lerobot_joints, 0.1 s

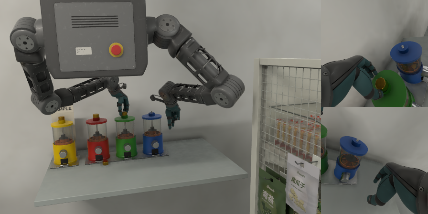R joints -25 44 -12 129 0 -71 64, 369 -316 198, 0 1 -100, 91 -42 -1, 26, tips 16 19 124, 16 76 126, 6 44 74, -10 40 66. L joints 32 6 -52 90 12 -72 29, 533 -68 251, 0 0 -100, -91 42 0, 46, tips 17 -13 125, 24 -74 125, 7 -74 125, -10 -40 66. Torso joints 576. Base. Camera -1067 -79 572, 97 -12 -19, -13 -99 -3
{"right_j1.pos": -24.8, "right_j2.pos": 44.0, "right_j3.pos": -11.8, "right_j4.pos": 129.3, "right_j5.pos": 0.0, "right_j6.pos": -71.2, "right_j7.pos": 64.2, "right_grip.pos": 27, "right_thumb_x.pos": 15.5, "right_thumb_y.pos": 18.9, "right_thumb_z.pos": 124.1, "right_index_x.pos": 15.5, "right_index_y.pos": 75.6, "right_index_z.pos": 125.7, "right_middle_x.pos": 6.3, "right_middle_y.pos": 43.6, "right_middle_z.pos": 73.9, "right_ring_x.pos": -9.9, "right_ring_y.pos": 40.3, "right_ring_z.pos": 65.7, "left_j1.pos": 32.0, "left_j2.pos": 6.3, "left_j3.pos": -51.6, "left_j4.pos": 89.9, "left_j5.pos": 11.8, "left_j6.pos": -72.0, "left_j7.pos": 29.3, "left_grip.pos": 48, "left_thumb_x.pos": 16.9, "left_thumb_y.pos": -13.2, "left_thumb_z.pos": 124.7, "left_index_x.pos": 23.9, "left_index_y.pos": -73.9, "left_index_z.pos": 125.3, "left_middle_x.pos": 6.6, "left_middle_y.pos": -73.9, "left_middle_z.pos": 125.1, "left_ring_x.pos": -9.9, "left_ring_y.pos": -40.4, "left_ring_z.pos": 65.8, "t1.pos": 576.2, "forward.pos": 0.0, "left.pos": 0.0, "turn_left.pos": 0.0}

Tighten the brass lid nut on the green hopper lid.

{"right_j1.pos": -25.0, "right_j2.pos": 44.0, "right_j3.pos": -11.7, "right_j4.pos": 129.4, "right_j5.pos": -0.1, "right_j6.pos": -71.2, "right_j7.pos": 64.2, "right_grip.pos": 27, "right_thumb_x.pos": 16.2, "right_thumb_y.pos": 19.4, "right_thumb_z.pos": 124.1, "right_index_x.pos": 15.5, "right_index_y.pos": 75.7, "right_index_z.pos": 125.7, "right_middle_x.pos": 6.3, "right_middle_y.pos": 43.5, "right_middle_z.pos": 73.6, "right_ring_x.pos": -9.9, "right_ring_y.pos": 40.4, "right_ring_z.pos": 65.7, "left_j1.pos": 27.6, "left_j2.pos": 11.8, "left_j3.pos": -51.1, "left_j4.pos": 99.3, "left_j5.pos": 11.6, "left_j6.pos": -74.1, "left_j7.pos": 29.9, "left_grip.pos": 40, "left_thumb_x.pos": 12.9, "left_thumb_y.pos": -21.2, "left_thumb_z.pos": 123.7, "left_index_x.pos": 23.8, "left_index_y.pos": -74.0, "left_index_z.pos": 125.2, "left_middle_x.pos": 6.7, "left_middle_y.pos": -73.8, "left_middle_z.pos": 125.3, "left_ring_x.pos": -9.9, "left_ring_y.pos": -40.4, "left_ring_z.pos": 65.9, "t1.pos": 576.3, "forward.pos": 0.5, "left.pos": 0.1, "turn_left.pos": 0.0}
